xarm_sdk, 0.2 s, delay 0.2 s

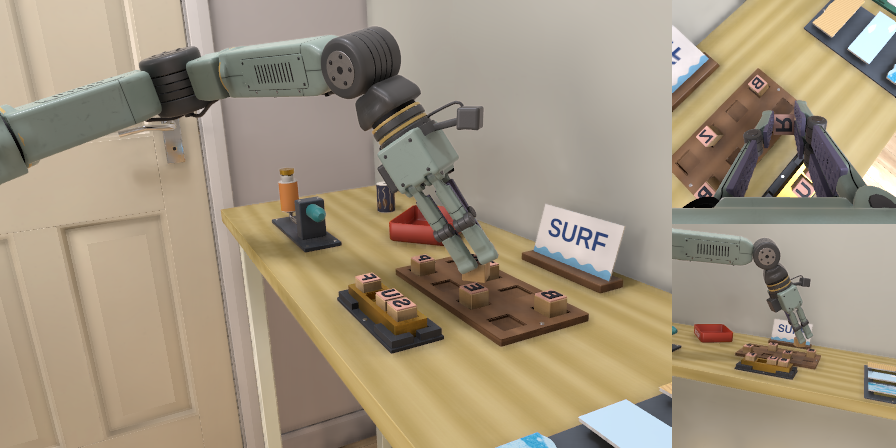R 710 -448 98, 22 -48 -85, -91 -42 0, 25. Camera 247 -811 303, 57 77 -28, 79 -61 -7
arm.set_servo_cartesian([710.1, -447.9, 98.2, -179.8, -32.0, -65.2])
arm.set_gripper_position(176)

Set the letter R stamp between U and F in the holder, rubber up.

arm.set_servo_cartesian([691.9, -415.7, 97.9, -180.0, -31.5, -21.2])
arm.set_gripper_position(119)
